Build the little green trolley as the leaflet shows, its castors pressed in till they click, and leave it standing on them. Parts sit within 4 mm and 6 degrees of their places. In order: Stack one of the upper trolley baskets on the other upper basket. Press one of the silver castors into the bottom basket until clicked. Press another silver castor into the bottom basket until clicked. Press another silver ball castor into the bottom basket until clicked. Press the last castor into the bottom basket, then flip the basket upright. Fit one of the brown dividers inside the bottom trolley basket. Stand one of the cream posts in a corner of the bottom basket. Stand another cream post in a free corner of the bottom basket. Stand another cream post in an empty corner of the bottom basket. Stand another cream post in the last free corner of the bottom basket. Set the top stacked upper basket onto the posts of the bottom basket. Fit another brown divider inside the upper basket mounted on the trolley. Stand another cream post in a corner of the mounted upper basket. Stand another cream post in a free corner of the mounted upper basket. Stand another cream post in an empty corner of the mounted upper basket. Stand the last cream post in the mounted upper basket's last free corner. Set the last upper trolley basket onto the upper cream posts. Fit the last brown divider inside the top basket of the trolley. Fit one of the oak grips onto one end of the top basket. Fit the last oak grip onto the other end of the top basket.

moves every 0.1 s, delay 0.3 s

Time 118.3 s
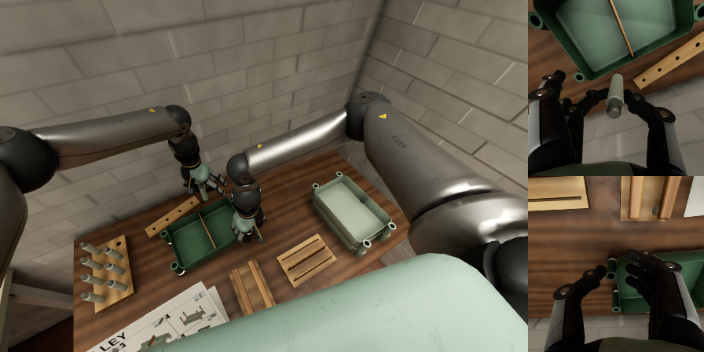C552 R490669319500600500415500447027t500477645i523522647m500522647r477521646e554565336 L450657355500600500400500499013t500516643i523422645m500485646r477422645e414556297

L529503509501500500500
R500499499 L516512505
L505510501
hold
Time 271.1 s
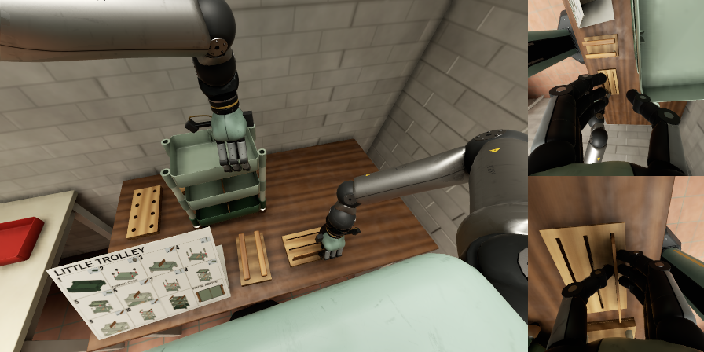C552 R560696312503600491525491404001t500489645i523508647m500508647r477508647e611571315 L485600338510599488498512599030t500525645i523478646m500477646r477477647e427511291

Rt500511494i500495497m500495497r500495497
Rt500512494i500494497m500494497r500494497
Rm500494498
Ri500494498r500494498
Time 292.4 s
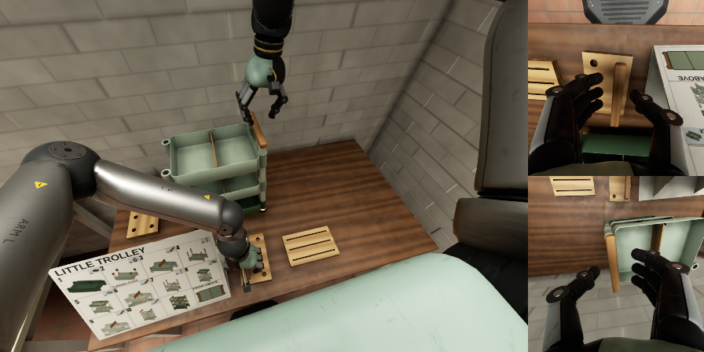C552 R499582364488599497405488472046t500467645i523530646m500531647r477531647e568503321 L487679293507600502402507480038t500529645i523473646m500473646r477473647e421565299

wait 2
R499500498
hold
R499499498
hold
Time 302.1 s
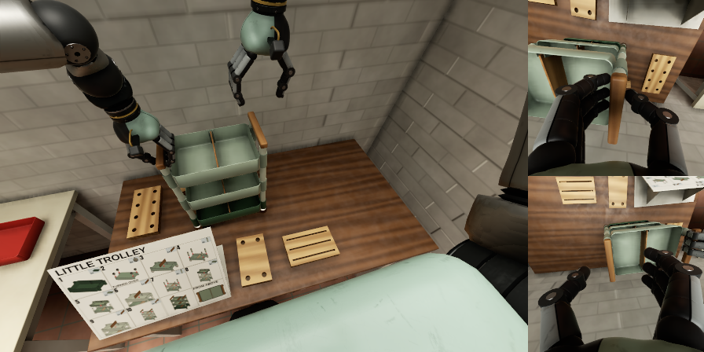C552 R499558356489599498405489471084t500448645i523551647m500550647r477551647e566486306 L432603342507600507405508471023t500522644i523482647m500482647r477482647e392512273

L505467492t500512500i500488500m500488500r500488500
L508460486t500512500i500488500m500488500r500488500e505479488
L510458484t500513500i500488500m500488500r500488500e507477486
L510460483t500513500i500488500m500488500r500488500e511474485
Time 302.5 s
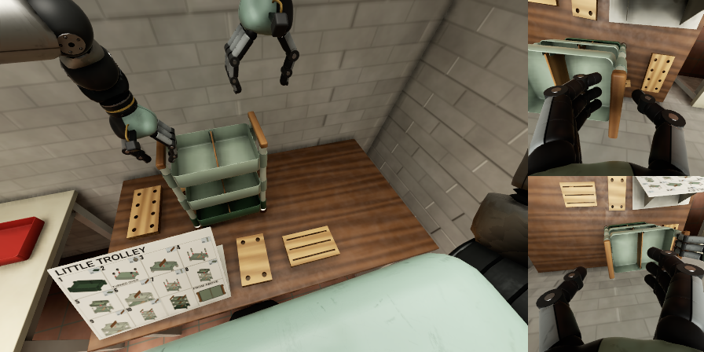C552 R499554354489599498405489471089t500446645i523552647m500553647r477552647e565483303 L432594341507600507405508471055t500538645i523466647m500466647r477466647e392508270

L508468486t500512500i500489500m500489500r500489500e511478487
L506477490e508486492
R500500499 L504488495t500503500
L501496499
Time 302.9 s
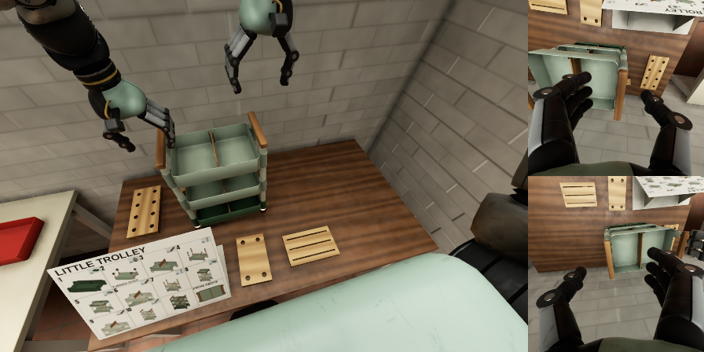C552 R499553354489599498405489471089t500446645i523552647m500553647r477552647e565484304 L436579335506600507405508471080t500550645i523453647m500453647r477453647e395497263

hold
Li500499500
hold
hold
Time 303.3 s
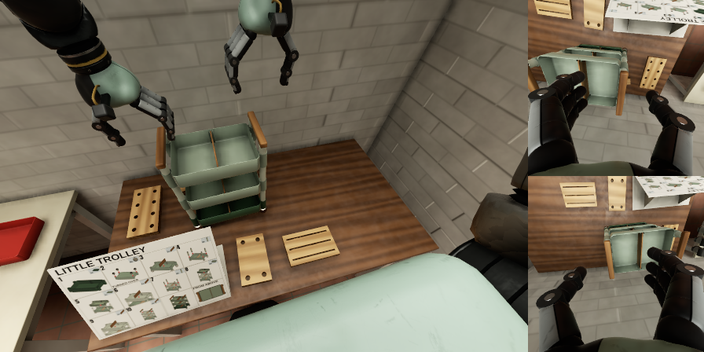C552 R499554354489599497405489471089t500446645i523552647m500553647r477552647e565484303 L437574334506600507405508471089t500555645i523448647m500448647r477448647e396495261

L501499498
R501499498 L501499498
hold
hold
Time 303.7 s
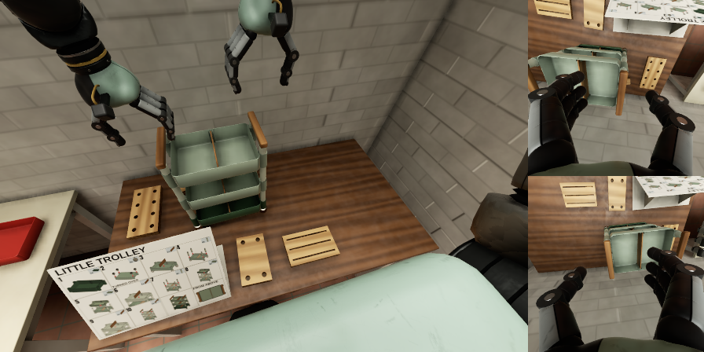C552 R499553354489599498405489471089t500446645i523552647m500553647r477552647e565483304 L437574334506600507405508471089t500555645i523447647m500448647r477448647e396495262

hold
hold
hold
hold
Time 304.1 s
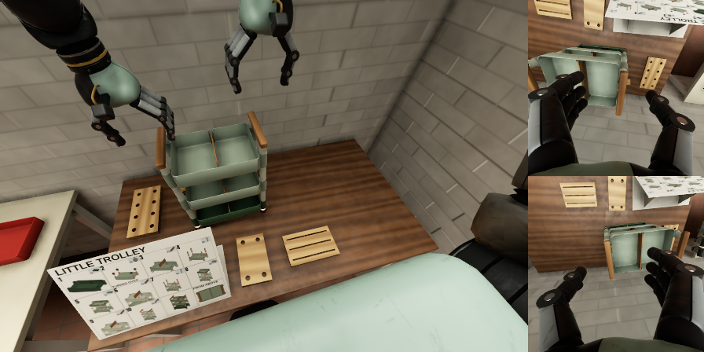C552 R499553354489599497405489471089t500446645i523552647m500553647r477552647e565483303 L437574334506600507405508471090t500555645i523447647m500448647r477448647e396495261

hold
hold
hold
hold
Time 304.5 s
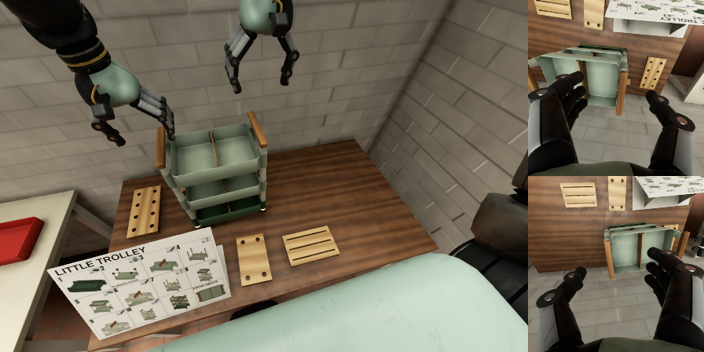C552 R499553354489599497405489471089t500446645i523552647m500553647r477552647e565483303 L437574334506600507405508471090t500555645i523447647m500448647r477448647e396495261

done
